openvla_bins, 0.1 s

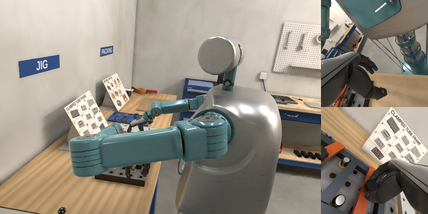R -152 180 1460, -11 95 31, -96 -18 22, 33, tips 14 22 124, 24 70 125, 6 70 125. L -97 276 982, -10 95 31, -82 10 -56, 54, tips 16 -12 125, 24 -80 125, 6 -81 125. Base. Camera 733, 10 -95 -30

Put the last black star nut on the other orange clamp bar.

128 128 128 125 161 139 48 128 128 128 128 128 128 128 128 128 128 128 128 128 128 128 143 128 128 128 128 128 128 128 128 128 128 128 128
